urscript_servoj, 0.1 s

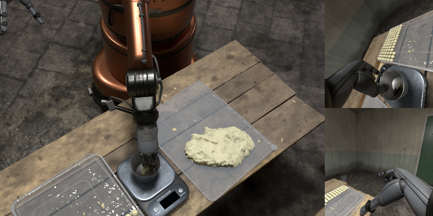R joints 18 34 -7 139 -19 -68 37, 488 -232 359, 65 48 -60, 73 -63 28, 81, tips 13 -10 103, 18 89 104, 3 90 105, -11 90 102. L joints -24 102 -65 49 55 19 8, 687 109 127, -1 0 -100, -95 -31 1, 14, tips 13 -21 104, 13 -58 105, 5 -36 62, -8 -34 56. Torso joints 25. Camera 1110 201 988, -56 -7 -82, -15 99 2
servoj([0.3059, 0.6020, -0.1161, 2.4298, -0.3270, -1.1918, 0.6450]) # right
rq_move(0) # right
set_thumb([0.013, -0.010, 0.103]) # right
set_index([0.018, 0.089, 0.104]) # right
set_middle([0.003, 0.090, 0.105]) # right
set_ring([-0.011, 0.090, 0.102]) # right
servoj([-0.4211, 1.7839, -1.1279, 0.8606, 0.9645, 0.3355, 0.1364]) # left
rq_move(211) # left
set_thumb([0.013, -0.021, 0.104]) # left
set_index([0.013, -0.058, 0.105]) # left
set_middle([0.005, -0.036, 0.062]) # left
set_ring([-0.008, -0.034, 0.056]) # left
set_torso([0.025])

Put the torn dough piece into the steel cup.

servoj([-0.4271, 1.7522, -1.0824, 0.9061, 0.9778, 0.3000, 0.0923]) # left
rq_move(204) # left
set_thumb([0.013, -0.017, 0.104]) # left
set_index([0.013, -0.061, 0.105]) # left
